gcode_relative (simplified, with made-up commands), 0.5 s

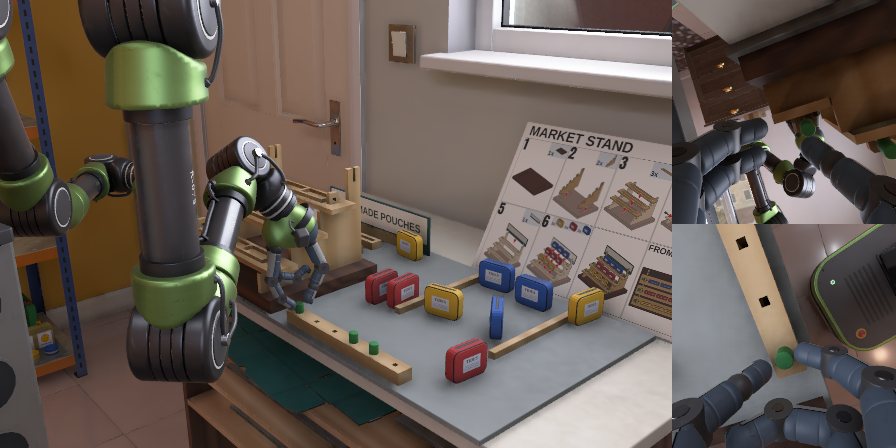R 385 -121 914, -4 -13 -99, -89 45 -2, 0, tips 0 -18 146, 12 16 146, -12 -22 100. L 473 285 957, -23 -91 -34, 85 -36 38, 24, tips 0 21 145, 12 -20 147, -12 -20 147. Base. Camera -421 -873 1419, 73 60 -33, 63 -78 -3

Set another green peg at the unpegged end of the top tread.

T1 G91 G1 X-0.6 Y0.1 Z-0.3
T1 M100 (thumb) 0.0 7.2 0.1
T1 M100 (index) 0.0 -9.9 -1.0
T2 G91 G1 X0.0 Y0.0 Z0.0 A0.0 B0.0 C0.0 S24.1
